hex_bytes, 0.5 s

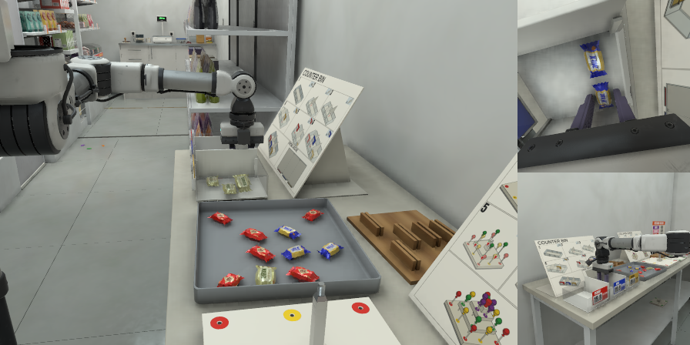R -40 374 1053, -1 100 0, 99 1 17, 35. Base. Camera 1247, 1 35 94, 100 -2 0

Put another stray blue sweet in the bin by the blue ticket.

7288154347FF80278DAE1800800800
